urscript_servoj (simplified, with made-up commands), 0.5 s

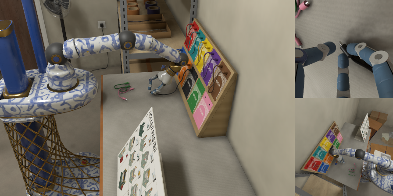R joints -1 76 8 47 1 93 33, 537 72 25, -59 10 -80, 70 -43 -57, 15, tips 0 -23 147, 13 7 149, -9 4 150. Torso joints 585. Base. Camera 326 -1332 963, 10 81 -57, 99 -13 -1
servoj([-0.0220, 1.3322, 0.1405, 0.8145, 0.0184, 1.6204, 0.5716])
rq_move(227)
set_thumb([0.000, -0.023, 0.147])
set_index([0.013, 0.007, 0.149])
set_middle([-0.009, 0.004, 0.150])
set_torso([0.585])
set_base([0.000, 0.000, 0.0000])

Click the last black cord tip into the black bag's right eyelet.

servoj([-0.0189, 1.3462, 0.1356, 0.8213, 0.0257, 1.6150, 0.5939])
rq_move(255)
set_index([0.006, 0.006, 0.147])
set_middle([-0.003, 0.003, 0.147])
set_base([0.000, 0.000, -0.0001])
